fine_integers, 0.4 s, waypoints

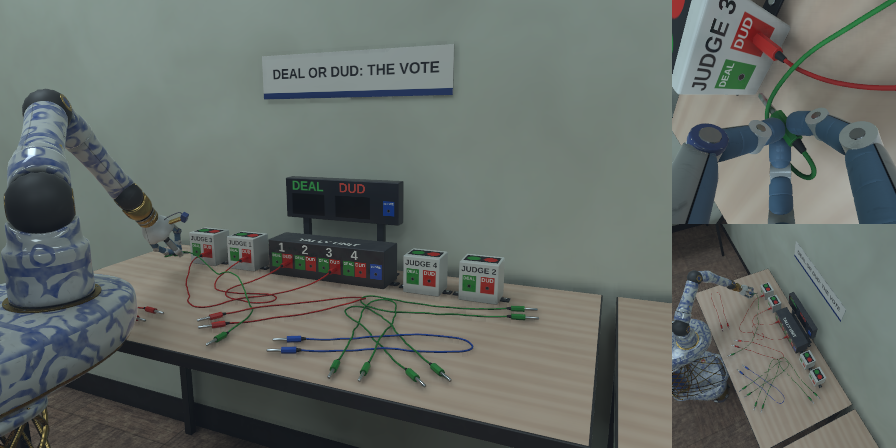R 659 255 65, 64 -1 -77, -77 1 -64, 6, tips 0 -8 143, 12 4 145, -12 3 145. Base. Camera -569 -875 489, 88 43 -21, 44 -90 -2
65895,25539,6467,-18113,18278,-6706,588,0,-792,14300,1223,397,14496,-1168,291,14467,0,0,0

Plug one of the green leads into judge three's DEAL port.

68142,25756,4876,-18030,17793,-6921,0,0,-431,14158,-74,-2,13890,132,-110,13867,8,4,1
